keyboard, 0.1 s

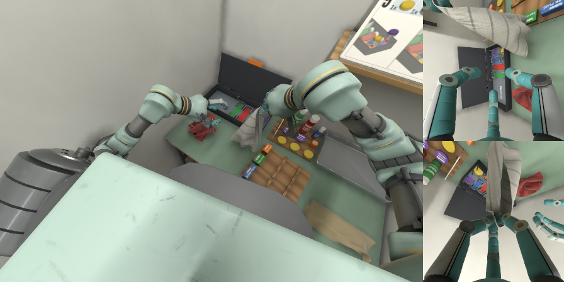R 190 382 353, -8 82 57, -96 -23 19, 0, tips 0 -6 148, 9 6 148, -5 3 149. L 29 450 390, 74 58 34, -8 57 -81, 50, tips 0 33 147, 28 -17 147, -28 -16 146. Base. Head 22 60. Camera 1526, 0 87 50, 100 0 0

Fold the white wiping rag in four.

R> z47
